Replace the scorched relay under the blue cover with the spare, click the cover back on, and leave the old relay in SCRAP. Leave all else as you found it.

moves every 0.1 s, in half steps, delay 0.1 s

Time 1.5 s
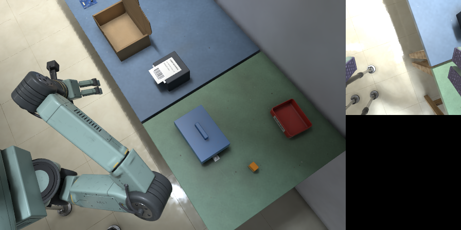C568 R413676341498590544598493519120e471666263

R595516484510532497500
R598516485510534497500
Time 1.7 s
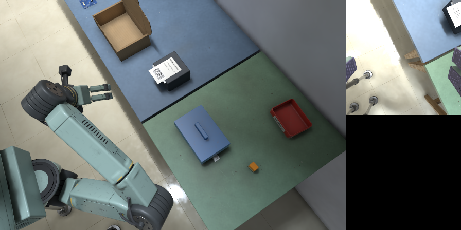C568 R422678339504588548599491508120e472671256

R596516482510534497500e480526413
R596516482510532497500e474522415
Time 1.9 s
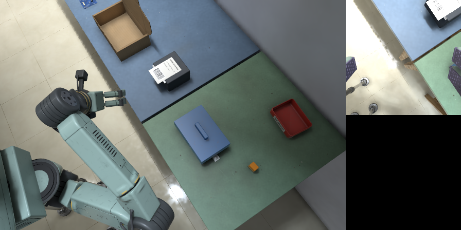C568 R433680338511586551599491494120e472676248

R596514482512532496500
R600516484512534496500
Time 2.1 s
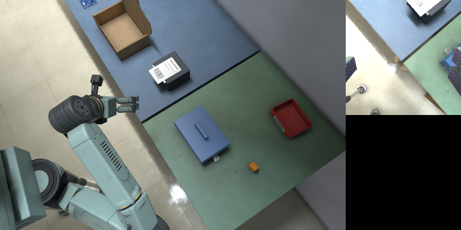C568 R444682335518583552598491482120e469678238

R599518482512534496500
R596516482510534497500
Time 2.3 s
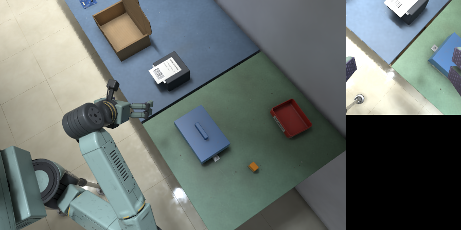C568 R455683334525581553595491469120e467683232

R595516484510534497500
R597516483512534496500
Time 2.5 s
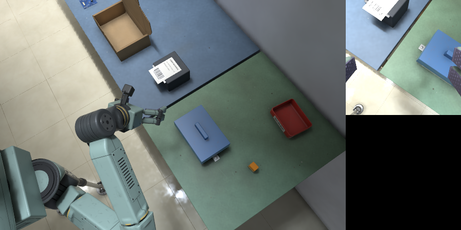C568 R466685332532579553590492457120e466686228

R596516482511534494500
R597518483511534494500e494526485
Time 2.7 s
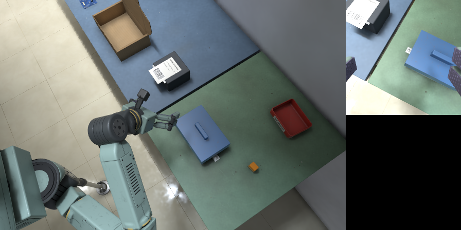C568 R476687329540576552584493446120e464689224

R595524484512534496500
R593532484512534496500
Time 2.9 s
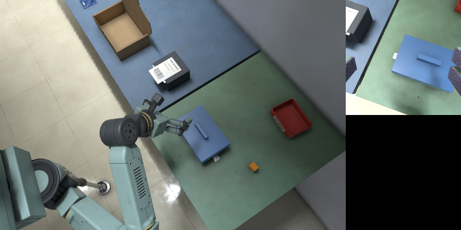C568 R487689328547573549576494435120e463692222

R581542485510534497500
R566550489510530497500
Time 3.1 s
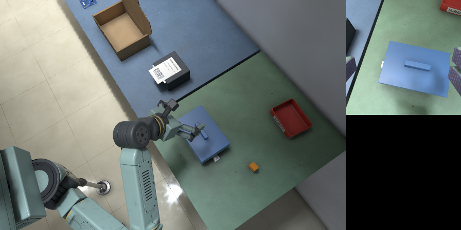C568 R497693326554571546567497426120e463696221

R544550492509524496500
R518540497505516496500
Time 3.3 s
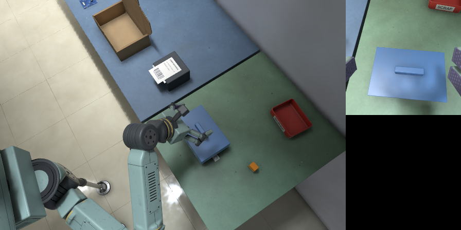C568 R503699324559569542559499419120e462699219

R504522502
R501508502
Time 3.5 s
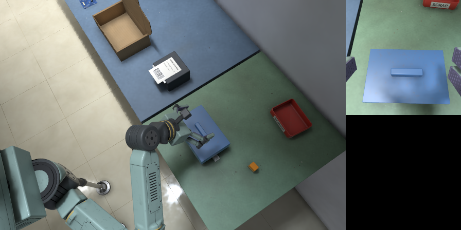C568 R505703324562568540555500416120e462702219

hold
hold
R502514499500502500470
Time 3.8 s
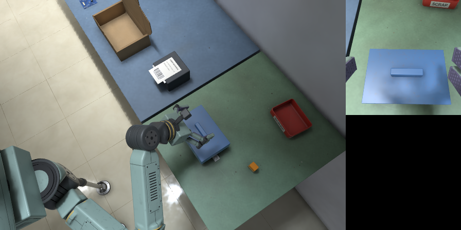C568 R505703324562567540555500416120e462702219

R506532498
R510550497
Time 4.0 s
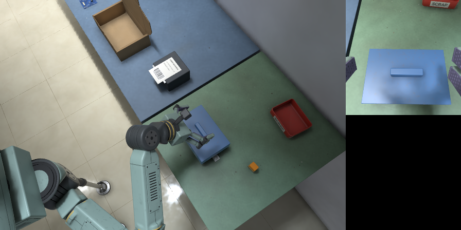C568 R505704324562567540554500416120e462703219

R511562494501500502500
R508562497
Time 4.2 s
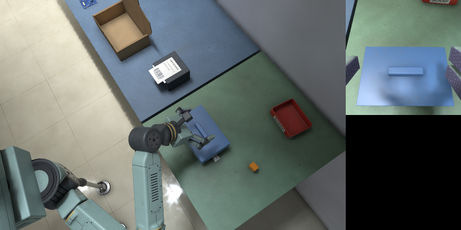C568 R506710324562567539554500416111e461706218

R503554498
R500536500
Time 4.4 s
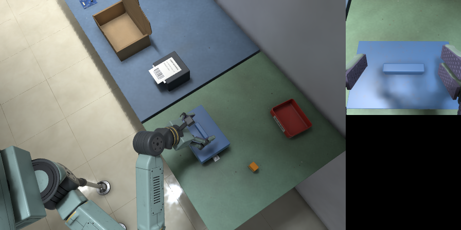C568 R507717323562568540554500416093e460711216

R500526500
R500514500
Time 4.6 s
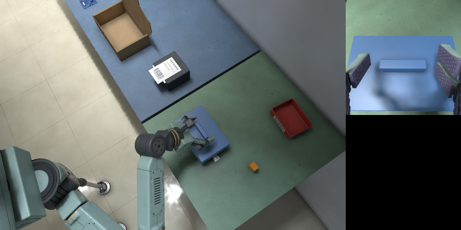C568 R507721323562568540554500416090e459714216

hold
hold
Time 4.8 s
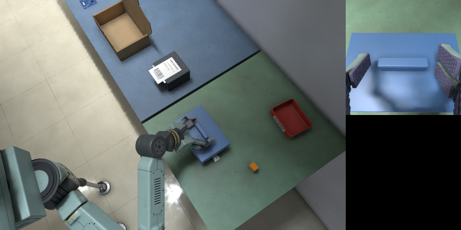C568 R507723323562568540554500416090e458715216

R500498500500500500468
hold
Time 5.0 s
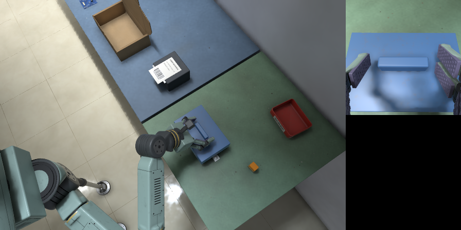C568 R507723323562568540554500416090e458715216

hold
hold
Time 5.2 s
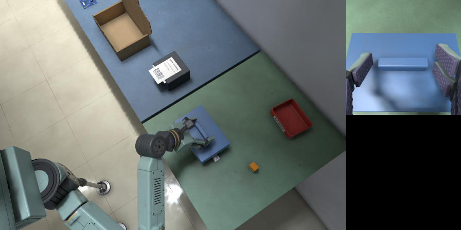C568 R507723323562568540554500416081e458715216

hold
hold
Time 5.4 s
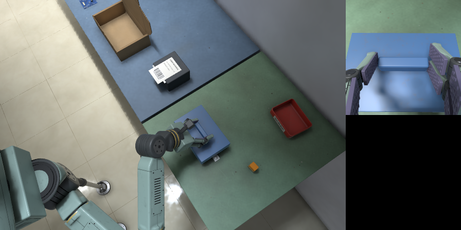C568 R507723323562568540554500416070e458715216

hold
hold
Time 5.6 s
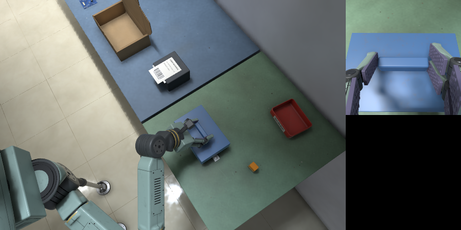C568 R507723323562568540554500416069e458715216

hold
hold
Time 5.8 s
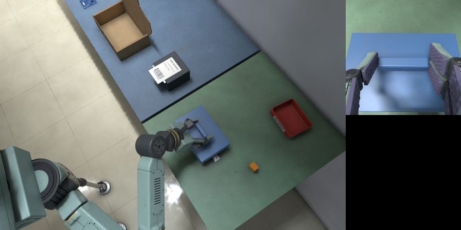C568 R507723323562568540554500416069e458715216

R500494500
R500484500
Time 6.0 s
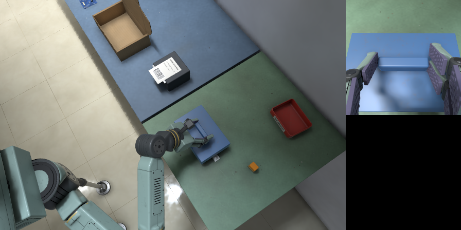C568 R507723323562568540554500416069e458715216

R500468500
R501458502
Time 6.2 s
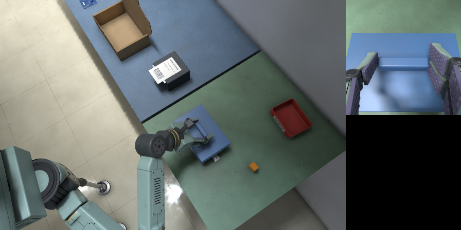C568 R507720323562568540554500416069e459714216

R508446511
R520434527
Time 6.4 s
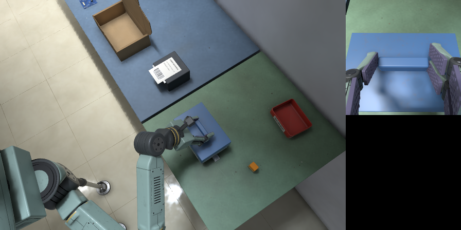C568 R507715324562568540554500416069e460711217

R538452552
R555478574
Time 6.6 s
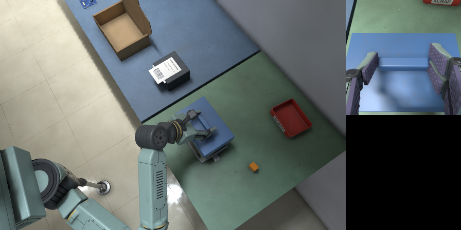C568 R510708328562568540554501416069e463706220

R565496584
R567500587
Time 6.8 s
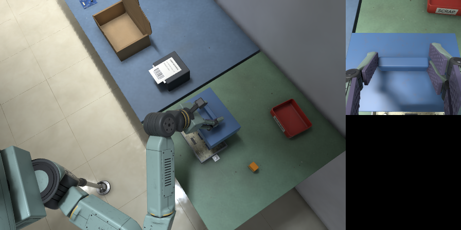C568 R517707337561568540554500416069e468702228

R562506584
R558520579
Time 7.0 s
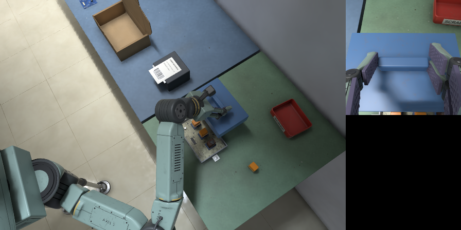C568 R524707346561568540554500416069e472700237

R544550560
R526576535
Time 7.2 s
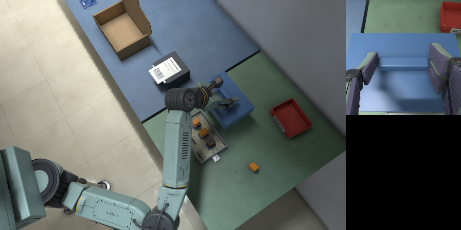C568 R530710354562568540554500416069e476700246

R511580514
R502566503
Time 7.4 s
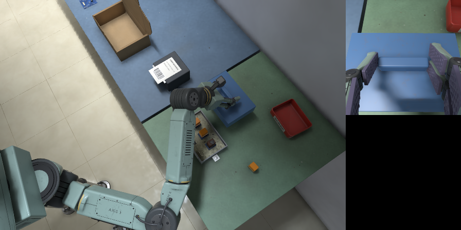C568 R533719357562568540554500416069e477704249

R499544498
R499528498
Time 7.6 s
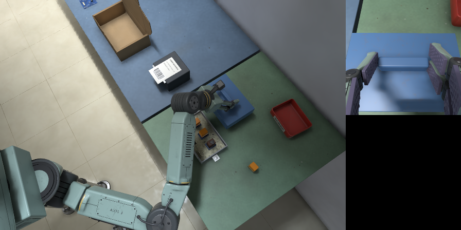C568 R533725357562568540554500416069e476708248

R499514498
hold
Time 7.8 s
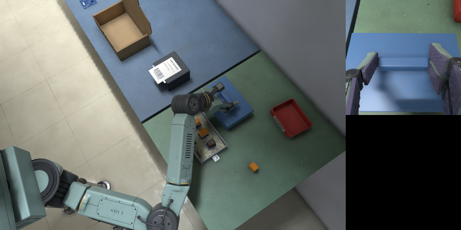C568 R533728357562568540554500416069e476710248

hold
hold
R500500500500500500521
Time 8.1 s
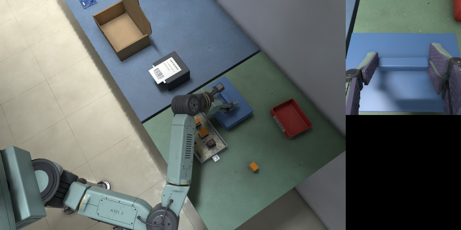C568 R533728357562568540554500416069e476710247

hold
hold
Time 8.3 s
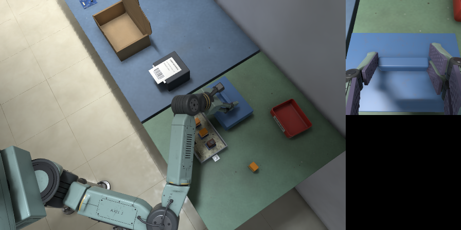C568 R533728357562568540554500416070e476710247

hold
hold
